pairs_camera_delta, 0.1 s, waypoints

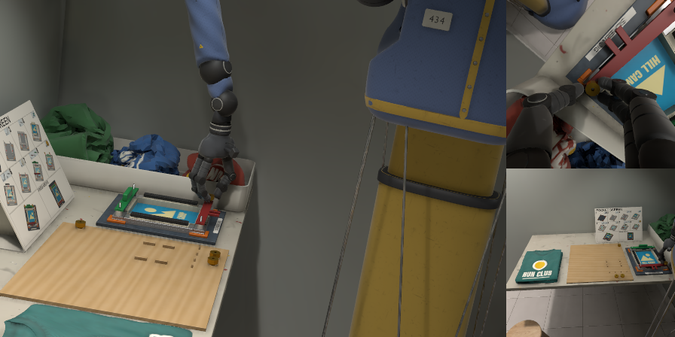R -120 68 2294, -15 95 28, -79 6 -61, 24, tips 0 -24 177, 15 22 178, -15 23 179. Camera 803, 15 -95 -28

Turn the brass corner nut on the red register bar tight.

position x=-2 y=+0 z=+0 rotation rx=+5.1 ry=-33.3 rz=-9.9 grip=-1 thumb thumb_x=+0 thumb_y=+0 thumb_z=+0 index index_x=+0 index_y=+0 index_z=+0 middle middle_x=+0 middle_y=-1 middle_z=+0
